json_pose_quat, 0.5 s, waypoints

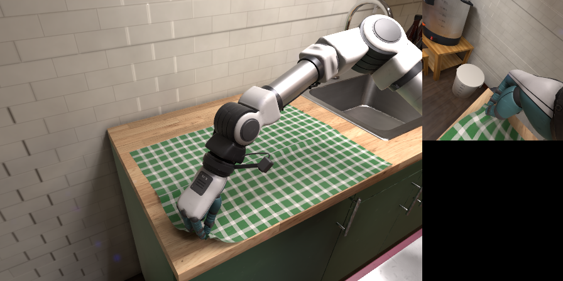R 561 476 51, 0 -1 -100, -28 96 -1, 0, tips 16 38 125, 18 52 126, 6 45 63, -10 43 56. Camera 214 649 555, 72 -40 -57, -49 -87 0
{"arm": {"position": [0.561, 0.476, 0.051], "rotation": [0.001, 0.139, -0.990, 0.004], "gripper": 0.000, "thumb": [0.016, 0.038, 0.125], "index": [0.018, 0.052, 0.126], "middle": [0.006, 0.045, 0.063], "ring": [-0.010, 0.043, 0.056]}}

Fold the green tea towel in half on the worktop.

{"arm": {"position": [0.600, 0.411, 0.101], "thumb": [0.017, 0.058, 0.117], "index": [0.020, 0.032, 0.117], "middle": [0.006, 0.044, 0.064], "ring": [-0.010, 0.042, 0.057]}}
